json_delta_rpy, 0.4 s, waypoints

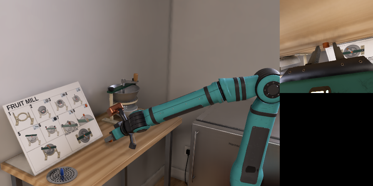R 650 -93 18, 68 -39 -61, 50 87 0, 41. Camera 319 1207 689, 14 -94 -31, -99 -15 1

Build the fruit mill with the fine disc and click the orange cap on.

{"arm": {"position": {"x": -0.5, "y": 0.6, "z": -0.2}, "rotation": {"roll": 0.0, "pitch": 0.0, "yaw": 0.1}, "grip": 0.00}}
